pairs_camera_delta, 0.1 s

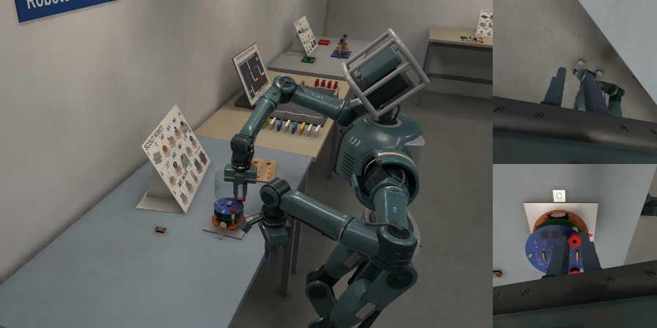R -22 118 1601, -3 89 46, 99 8 -8, 18. L 65 254 1209, -3 88 47, -23 -47 85, 27. Base. Camera 1819, 4 -88 -48

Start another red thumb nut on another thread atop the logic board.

R: position x=-1 y=+1 z=+1 rotation rx=+0.1 ry=+1.5 rz=+0.4 grip=-18 | L: position x=+0 y=+0 z=+0 | base forward=+0 left=+0 turn_left=+0.0
